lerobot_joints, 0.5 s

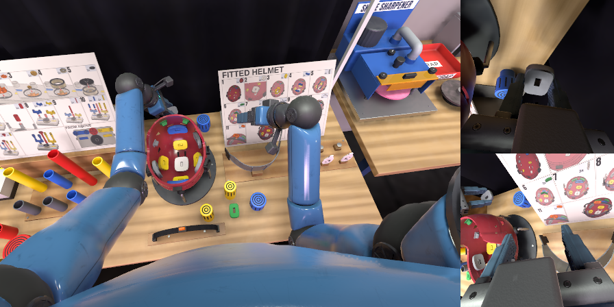R joints 0 4 131 22 -99 12, 515 -137 236, 55 36 -75, 9 -92 -38, 72. L joints 0 34 69 20 -86 104, 692 142 113, 28 -34 -90, 95 25 20, 39. Torso joints 677. Base. Head -8 61. Camera 95 -9 805, 48 -7 -88, -14 -99 0
{"right_j1.pos": 0.4, "right_j2.pos": 4.4, "right_j3.pos": 131.3, "right_j4.pos": 21.9, "right_j5.pos": -99.1, "right_j6.pos": 12.2, "right_grip.pos": 77, "left_j1.pos": 0.1, "left_j2.pos": 33.6, "left_j3.pos": 69.2, "left_j4.pos": 19.8, "left_j5.pos": -85.8, "left_j6.pos": 104.0, "left_grip.pos": 41, "t1.pos": 677.4, "forward.pos": 0.0, "left.pos": 0.0, "turn_left.pos": 0.0, "pan.pos": -8.0, "tilt.pos": 61.2}

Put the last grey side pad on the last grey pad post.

{"right_j1.pos": 3.6, "right_j2.pos": 5.7, "right_j3.pos": 127.9, "right_j4.pos": 31.6, "right_j5.pos": -97.0, "right_j6.pos": 22.1, "right_grip.pos": 77, "left_j1.pos": -6.8, "left_j2.pos": 23.7, "left_j3.pos": 99.7, "left_j4.pos": 19.7, "left_j5.pos": -88.2, "left_j6.pos": 93.3, "left_grip.pos": 31, "t1.pos": 677.4, "forward.pos": 0.0, "left.pos": -0.1, "turn_left.pos": 0.0, "pan.pos": -8.0, "tilt.pos": 61.2}
